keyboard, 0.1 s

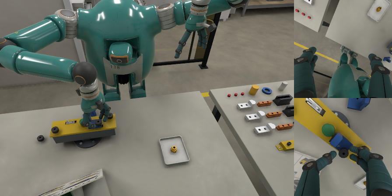R -182 582 454, 0 100 0, 59 0 81, 32, tips 0 -25 145, 12 24 147, -12 24 146. L 188 395 689, 0 100 -1, -81 -1 -59, 126, tips 0 75 145, 12 -74 147, -12 -74 147. Base. Camera 1548, 1 70 71, 100 -2 0

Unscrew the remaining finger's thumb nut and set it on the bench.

R> e9 x1 thumb 0 2 0 index 0 -2 0 middle 0 -2 0
